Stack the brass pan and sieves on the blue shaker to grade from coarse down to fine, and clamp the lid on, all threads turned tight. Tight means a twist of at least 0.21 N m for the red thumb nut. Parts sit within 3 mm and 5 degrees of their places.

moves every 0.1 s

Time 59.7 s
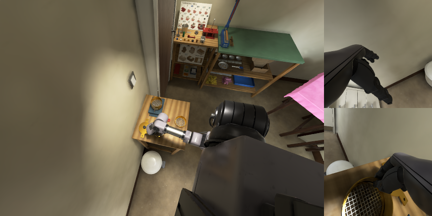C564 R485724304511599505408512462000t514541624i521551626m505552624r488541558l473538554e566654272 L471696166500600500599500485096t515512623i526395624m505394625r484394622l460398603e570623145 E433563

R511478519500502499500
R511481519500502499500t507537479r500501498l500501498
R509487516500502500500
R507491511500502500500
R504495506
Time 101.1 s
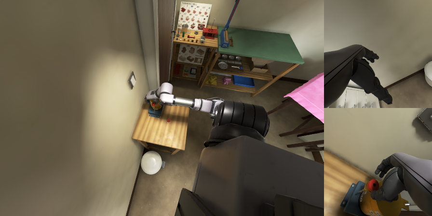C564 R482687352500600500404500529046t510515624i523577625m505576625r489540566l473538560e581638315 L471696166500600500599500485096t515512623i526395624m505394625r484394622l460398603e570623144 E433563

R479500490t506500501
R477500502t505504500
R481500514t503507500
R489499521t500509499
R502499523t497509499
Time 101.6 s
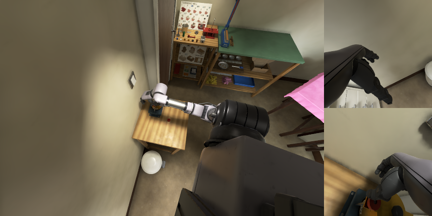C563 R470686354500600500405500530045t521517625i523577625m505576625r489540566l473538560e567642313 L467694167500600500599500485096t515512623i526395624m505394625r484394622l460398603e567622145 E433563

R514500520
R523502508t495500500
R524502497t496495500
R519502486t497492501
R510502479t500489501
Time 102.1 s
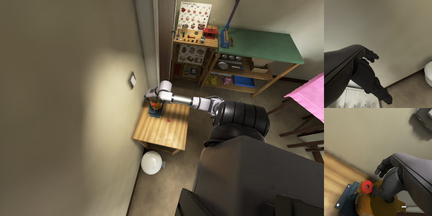C564 R482686357500600501404500529037t511524623i523577625m505576625r489540566l473538560e580636318 L471696167500600500599500485096t515512623i526395624m505394625r484394622l460398603e570623144 E433563

R497502476t502490501
R487501480t505494501
R479500491t505499501
R477500502t505503500
R482500514t503505500
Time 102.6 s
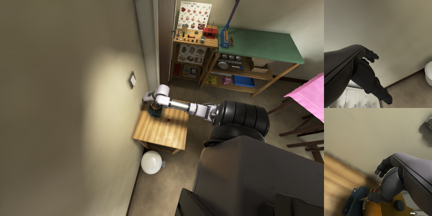C564 R476687350500600500404500529053t516508625i523577625m505576625r489540566l473538560e573643310 L471696166500600500599500485096t515512623i526395624m505394625r484394622l460398603e570623145 E433563

R489499521t501509500
R502499523t497509500
R515499520t495506500
R524502509t493501500
R525502497t494496500
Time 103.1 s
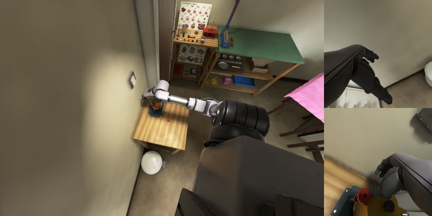C564 R477686358500600501404500530035t518526624i523577625m505576625r489540566l473538560e575639318 L471696167500600500599500485096t515512623i526395624m505394625r484394622l460398603e570623144 E433563

R519503486t495492500
R510502479t499489501
R498502477t502490501
R488501479t505494501
R479500490t506499500
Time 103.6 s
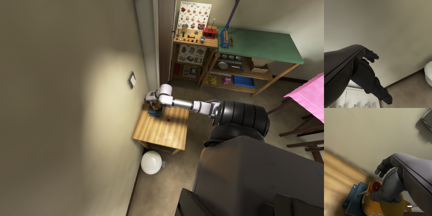C564 R480687350500600500404500529050t511512624i523577625m505576625r489540566l473538560e579640313 L471696166500600500599500485096t515512623i526395624m505394625r484394622l460398603e570623145 E433563

R476500502t506503500
R481499514t504507500
R489499521t501510500
R503499523t497510500
R515500520t495505500
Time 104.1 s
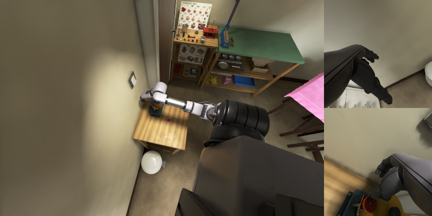C563 R470685356499600500405499530042t520519624i523577625m505576625r489540566l473538560e567641315 L467694167500600500599500485096t515512623i526395624m505394625r484394622l460398603e567622145 E433563

R524502509t494501500
R524502497t495496500
R519502486t496492501
R511502480t499490501
R504502483t502490501
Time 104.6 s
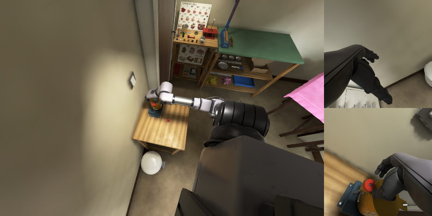C564 R482687355500600501404500529042t510519624i523577625m505576625r489540566l473538560e581637317 L471696166500600500599500485096t515512623i526395624m505394625r484394622l460398603e570623144 E433563

Rt505494500
Rt505498500
Rt503501500
R499500499t501503500
R494500493
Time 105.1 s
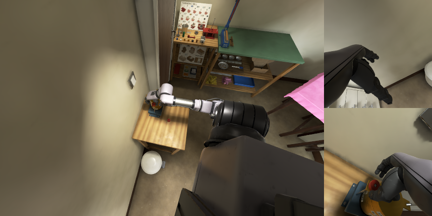C564 R482687352500600500404500529047t515515624i523577625m505576625r489540566l473538560e581637315 L471696166500600500599500485096t515512623i526395624m505394625r484394622l460398603e570623145 E433563

R487501489
R480501493t500503500
R477500503t501505500
R481499514t501507500
R489500521t499509500
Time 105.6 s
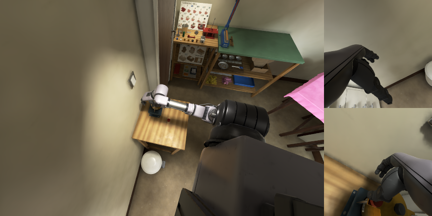C564 R474688351500600500404500530047t519514625i523577625m505576625r489540566l473538560e571644311 L471695166500600500599500485096t515512623i526395624m505394625r484394622l460398603e570623145 E433563

R502499524t496507499
R515500519t494502499
R523501508t497499500
R524501497t498495501
R517501486t500494501
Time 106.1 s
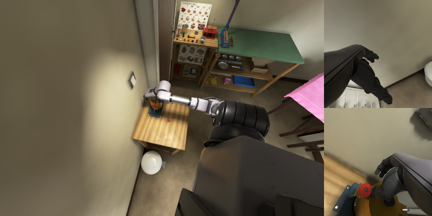C564 R480687358500600501404500529037t513524623i523577625m505576625r489540566l473538560e578637318 L471696166500600500599500485096t515512623i526395624m505394625r484394622l460398603e570623144 E433563

R509501479t501492501
R497501477t503493501
R488500480t506496501
R489498485t505500500
R496497491t504502500
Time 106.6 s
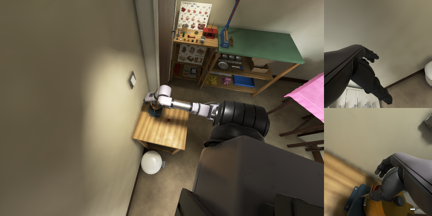C564 R479687349500600500404500529048t515514625i523577625m505576625r489540566l473538560e578641311 L471696166500600500599500485096t515512623i526395624m505394625r484394622l460398603e570623145 E433563

R501498496t501503499
Rt499502500
hold
Rt499501500
R500499500
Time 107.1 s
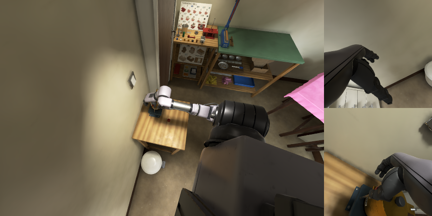C564 R480687348500600500404500529045t515517624i523577625m505576625r489540566l473538560e578642310 L471696166500600500599500485096t515512623i526395624m505394625r484394622l460398603e570623145 E433563

R500492500
R501486499
R504486494500499500500
R509492488
R516502481500498500500
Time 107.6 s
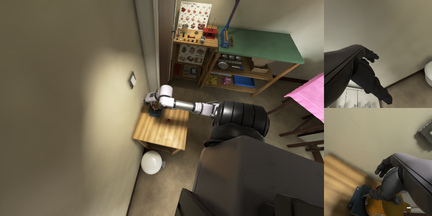C564 R482682344500600501404500528044t515517624i523577625m505576625r489540566l473538560e582639312 L471696166500600500599500485096t515512623i526395624m505394625r484394622l460398603e570623144 E433563

R523512476500497500500
R530523474499497500500
R534530478499498500500
R536537485500498500500
R534542491500498500500
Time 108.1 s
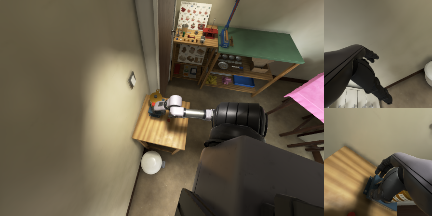C564 R498696334500600501403500524044t515517624i523577625m505576625r489540566l473538560e596636303 L471696166500600500599500485096t515512623i526395624m505394625r484394622l460398603e570623145 E433563

R531545497
R528545500500499500500
R527545501500498500500
R526543501
R523538502
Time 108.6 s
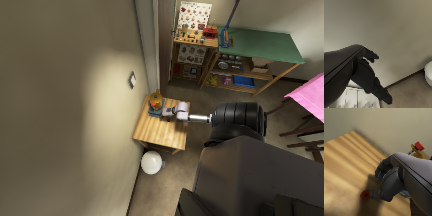C564 R512719334500600500402500522044t515517624i523577625m505576625r489540566l473538560e601635296 L471696166500600500599500485096t515512623i526395624m505394625r484394622l460398603e570623145 E433563

R518531501500499500500
R513522501
R508515501
R505508501
R502503500
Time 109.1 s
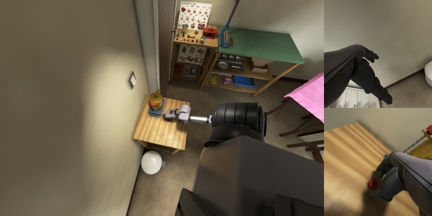C564 R517727334500600500402500521044t515517624i523577625m505576625r489540566l473538560e600637294 L471696166500600500599500485096t515512623i526395624m505394625r484394622l460398603e570623145 E433563

hold
hold
R499507500t500502500m500499500
R499514500t500505500i500496500m500495500
R499513499
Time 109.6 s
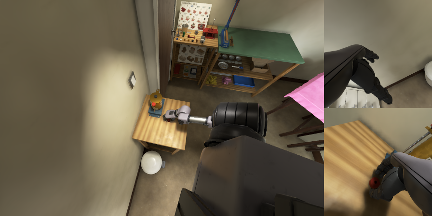C564 R517731334500600500402500521039t515520624i523575625m505574625r489540566l473538560e598638293 L471696166500600500599500485096t515512623i526395624m505394625r484394622l460398603e570623145 E433563

R500508500t500504500m500495500
Rt500504500i500497500m500495500
Rt500504500i500497500m500495500
R500500500t500504500m500495500
Rt500504500i500497500m500495500
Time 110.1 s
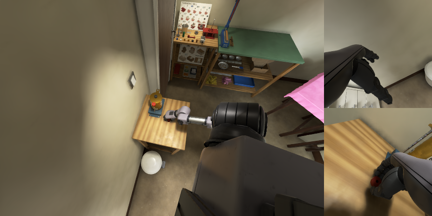C564 R517732334500600500402500521028t515525624i523570625m505566625r489540566l473538560e597639293 L471696166500600500599500485096t515512623i526395624m505394625r484394622l460398603e570623145 E433563

Rt500504500i500497500m500495500
Rt500499500m500501500
Ri500497501m500501500
Ri500497501
Ri500496500
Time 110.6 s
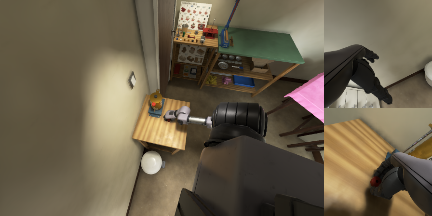C564 R517732334500600500402500521026t515525624i522566626m505566625r489540566l473538560e597639293 L471696166500600500599500485096t515512623i526395624m505394625r484394622l460398603e570623145 E433563

Ri499494500
Rt500502500i500498500m500499500
Rt501516496i499493498m500493497r500500499l500500498
Rt502528491i499488495m500488495r500500497
Rt503530489i499485494m500487494l500500497
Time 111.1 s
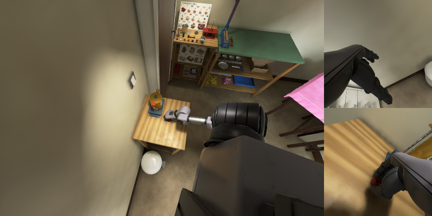C564 R517732334500600500402500521021t515528624i522564625m505564625r489540564l473538558e597639293 L471696166500600500599500485096t515512623i526395624m505394625r484394622l460398603e570623145 E433563

Rt503528490i499484495r500500497
Rm500487495r500500497l500500498
Ri499484495l500500498
Rt504527490r500500497l500500498
R500498500
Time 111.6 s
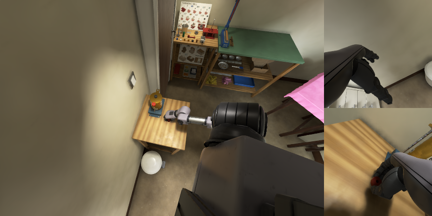C564 R517732334500600500402500521021t514528624i522564626m505563625r489540560l473538555e597639293 L471696166500600500599500485096t515512623i526395624m505394625r484394622l460398603e570623145 E433563

R500496500r500501497l500501498
R500490501
R500484502500499500500
R500478506500496500500r500501498l500501498
R499474510500493500500
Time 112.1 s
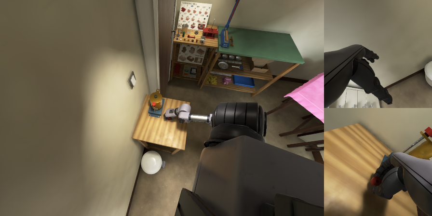C564 R517725336500600500401500517021t515528624i522564626m505563625r488542557l472539552e600636296 L471696166500600500599500485096t515512623i526395624m505394625r484394622l460398603e570623145 E433563

R499477511500492500500
R499483509500494500500
R499492505499497500500
hold
hold
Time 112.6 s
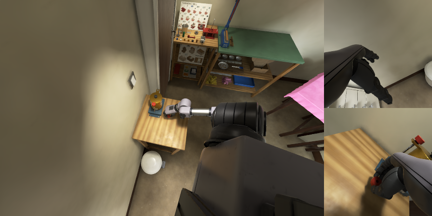C564 R517719339500600500401500510021t515528624i522564626m505563625r488542556l472540552e603630305 L471696166500600500599500485096t515512623i526395624m505394625r484394622l460398603e570623144 E433563

hold
R500493504500497500500
R499484509500494500500
R497474516500490500500
R496467519500487500500
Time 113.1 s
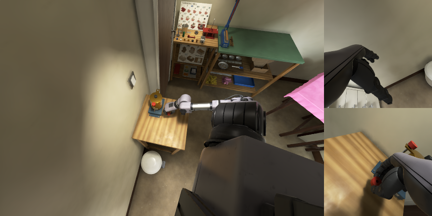C564 R516712343500600500400500500021t515528624i522564626m505563625r488542556l472540552e604624314 L471696166500600500599500485096t515512623i526395624m505394625r484394622l460398603e570623144 E433563

R496460523500483500500t505529489i499483493r500501500l500501499
R496457525499482500500
R495466521499486500500t505533487i498481493m500485494
R496478514499491500500t505536484i498479492m500484493
R497485508499493500500t505535485i498480492m500485493
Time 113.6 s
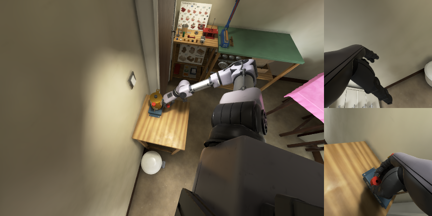C564 R514695353500600499403500476020t516528624i522564625m505562625r488543556l472541551e596594342 L471696166500600500599500485096t515512623i526395624m505394625r484394622l460398603e570623144 E433563

R497485510499494500500t504528490i499484494m500489495
R497484511499493500500t503527490
R495482515500492500500t503529489i499483494m500489495
R488476525500488500500t503533487i498481493m500487494
R482473533499485500500t504536484i498479492m500485493
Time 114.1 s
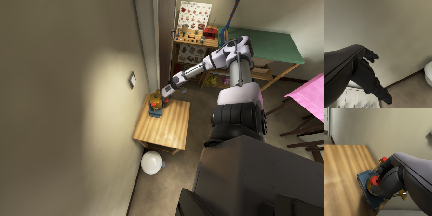C564 R510685362500600500408500460020t516528624i522564625m505562624r488543556l472541551e582577353 L471696166500600500599500485096t515512623i526395624m505394625r484394622l460398603e570623144 E433563

R480478535498485500500t504538482i498478491m500484492
R480486533499487500500
R477491534499487500500t505537483
R475494536500487499500
R474498532500488499500
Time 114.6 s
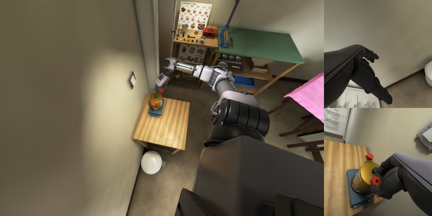C564 R499678380500600498421498439020t516528624i522564625m505562624r488543556l472541551e576609345 L471696166500600500599500485096t515512623i526395624m505394625r484394622l460398603e570623145 E433563

R476501527500489499500
R484506518500492499500
R491511509500496499500
R497511503
Rt503534486i498480492m500486494
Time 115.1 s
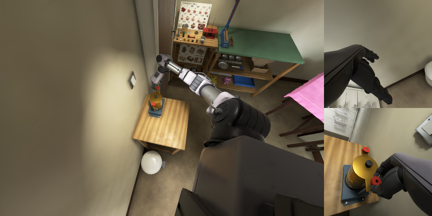C564 R493682387500600497427498432020t516528624i522564625m505562624r488543556l472541551e554619343 L471696166500600500599500485096t515512623i526395624m505394625r484394622l460398603e570623145 E433563

Rt502527490i499483494m500490496
hold
hold
R500502500
R499504500
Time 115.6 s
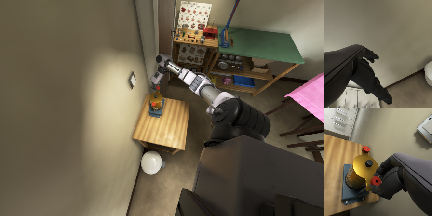C564 R493682387500600497427498432020t515528624i522564625m505563625r488543556l472541551e554619343 L471696166500600500599500485096t515512623i526395624m505394625r484394622l460398603e570623145 E433563

R499506500
R500507500
R500508500
R500508500
R499506500
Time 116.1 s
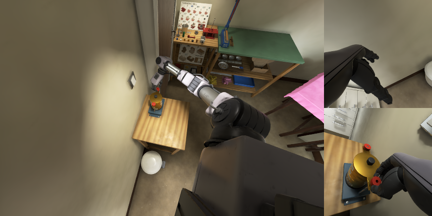C564 R493686387500600497427498432020t515528624i522564625m505563625r488543556l472541551e551620342 L471696166500600500599500485096t515512623i526395624m505394625r484394622l460398603e570623145 E433563

R500504500
R500503500501509500500
R500501501501523499500
R500501500500533499500t503529489m500489495
R500501500500537499500t504533487i498480493m500487494
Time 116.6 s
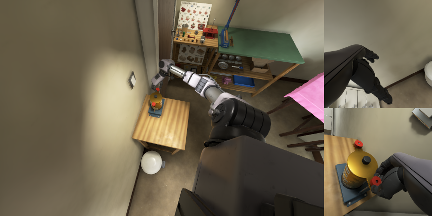C564 R493687387501600498409500459020t515528624i522564625m505562624r488543556l472541551e562620342 L471696166500600500599500485096t515512623i526395624m505394625r484394622l460398603e570623144 E433563

R500501500500538500500t504536484i498479492m500485493
R500501500501537500500t505538483i498478491m500484493
R500501500500528500500m500485493
R500500499500514501500
hold
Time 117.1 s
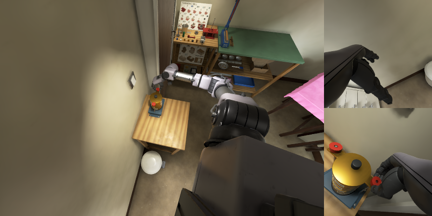C564 R493687387500600498400500503020t515528624i522564625m505562624r488543556l472541551e577617340 L471696166500600500599500485096t515512623i526395624m505394625r484394622l460398603e570623144 E433563

hold
Rt504531488i499482494m500489496
Rt504527490i499484494m500490496
hold
R500501499
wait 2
R499501499t503521493i499488496m500492497
Rt501506499i500496499m500498499
R498501499t500499500i500501500m500501500
R498501499501500500500
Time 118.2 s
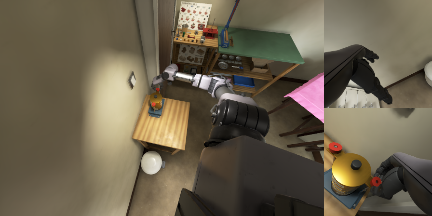C564 R492687387500600498400500503024t515525624i522564625m505563624r488543556l472541551e577617340 L471696166500600500599500485096t515512623i526395624m505394625r484394622l460398603e570623145 E433563

R497500499i500501500m500501500
R496500499501500500500t500501499i500502500m500502500
R494500500501500500500t500499499i500504500m500504500
R492500498t501497499i501507500m500508500r500499503l500499503
R490499492501500500500t501495500i501510500m500510501r500498506l500499504
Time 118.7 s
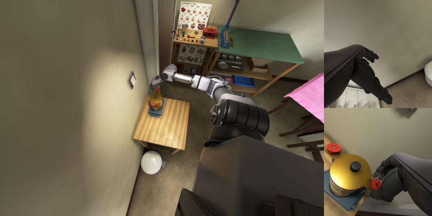C564 R490687386501600500400501503038t513516624i523570625m505569625r488542557l472540552e576619339 L471696166500600500599500485096t515512623i526395624m505394625r484394622l460398603e570623145 E433563

R487499486m500509501r500498508l500499504
R482500488t503501500l500499504
R477500497t503504500r500499504l500499504
R478500509t501504500l500499504
R484499517t499506500r500500502l500499503
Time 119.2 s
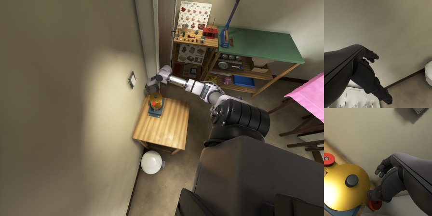C564 R481687384500600499400500504046t520515624i523576625m505576626r489540565l473538559e568626335 L471695166500600500599500485096t515512623i526395624m505394625r484394622l460398603e570623145 E433563

R498499522t496506500r500500501
R510499522
R521501514t495499500
R525501504t497495500
R523502492500500500500t498491501
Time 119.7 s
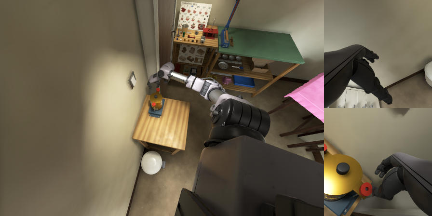C564 R487686391500600501400500503036t512525623i523576625m505576626r489540566l473538560e568623338 L471696167500600500599500485096t515512623i526395624m505394625r484394622l460398603e570623144 E433563

R516502482t501489501
R503503476t504490501
R493502478t506495501
R483501486t506500501
R478500497t503502500
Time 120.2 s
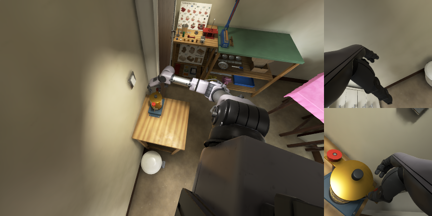C564 R485687382500600500400500503050t516512625i523576625m505576626r489540566l473538560e574623336 L471696166500600500599500485096t515512623i526395624m505394625r484394622l460398603e570623145 E433563

R479499509t502504500
R485499517t500505500
R497499522t497507500
R510500523t495504500
R521501515t493500499
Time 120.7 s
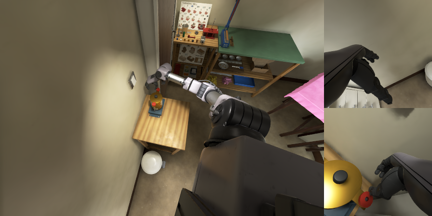C564 R482687390500600500400500504037t518524624i523576625m505576626r489540566l473538560e564626337 L471696166500600500599500485096t515512623i526395624m505394625r484394622l460398603e570623145 E433563

R526501505t494495500
R523502491t496491500
R516503482t499488501
R505503476t503490501
R493501478t506495501
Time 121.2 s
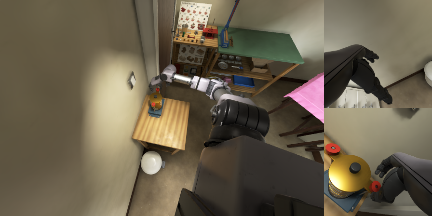C564 R489687385500600500400500503049t511512624i523576625m505576626r489540566l473538560e575620338 L471696166500600500599500485096t515512623i526395624m505394625r484394622l460398603e570623144 E433563

R483500487t506500501
R478500497t504502500
R479500508t503505500
R485499517t500508500
R497499523t498508500
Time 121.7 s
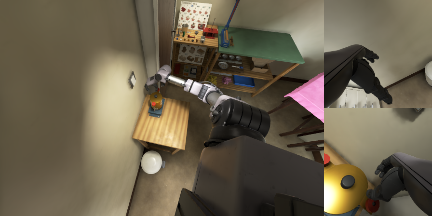C563 R477686387500600500400500504044t521517625i523576625m505576626r489540566l473538560e563626336 L467694167500600500599500485096t515512623i526395624m505394625r484394622l460398603e567622145 E433563

R510499523t495505500
R521501514t494501500
R526502505t494496500
R524503492t496491501
R517503482t499487501
